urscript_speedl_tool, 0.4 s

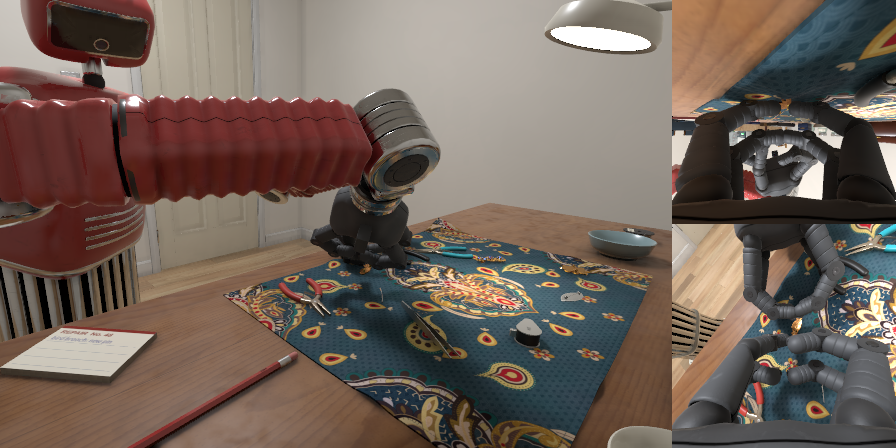R 36 179 520, -7 71 70, 97 23 -13, 0, tips 0 0 147, 18 11 108, -18 11 108, -18 -11 108. L 56 204 560, -3 60 -80, 100 0 -4, 7, tips 18 12 130, 18 -11 131, -18 -5 131, -18 6 131. Camera 222, 1 25 97, 100 -2 0

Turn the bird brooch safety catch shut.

speedl(in_tool([0.009, 0.015, 0.039, 0.00, -0.12, -0.12]), a=5) # right
rq_move(255) # right
set_thumb([0.000, 0.000, 0.000]) # right
set_index([0.000, 0.000, 0.000]) # right
set_middle([0.000, 0.000, 0.000]) # right
set_ring([0.000, 0.000, 0.000]) # right
speedl(in_tool([0.000, 0.000, 0.000, 0.00, 0.00, 0.00]), a=5) # left
rq_move(255) # left
set_thumb([0.000, 0.000, 0.000]) # left
set_index([0.000, 0.000, 0.000]) # left
set_middle([0.000, 0.000, 0.000]) # left
set_ring([0.000, 0.000, 0.000]) # left
